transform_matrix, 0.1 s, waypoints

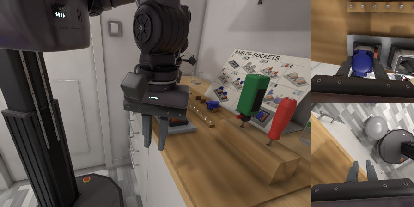R 467 -223 116, 1 0 -100, -100 5 -1, 19. L 438 144 92, -14 13 -98, 44 -88 -17, 50. Base. Camera 512 -476 317, -17 90 -41, 98 21 5
right matrix: -0.052 -0.999 0.007 0.467 -0.999 0.052 -0.002 -0.223 0.002 -0.007 -1.000 0.116; gripper: 0.019
left matrix: 0.885 0.444 -0.139 0.438 0.461 -0.879 0.125 0.144 -0.067 -0.175 -0.982 0.092; gripper: 0.050
base: 0.000 0.000 0.000

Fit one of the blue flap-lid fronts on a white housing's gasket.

right matrix: -0.061 -0.998 -0.003 0.467 -0.998 0.061 0.001 -0.223 -0.001 0.003 -1.000 0.116
left matrix: 0.887 0.455 -0.080 0.437 0.462 -0.872 0.163 0.143 0.004 -0.181 -0.983 0.089; gripper: 0.047
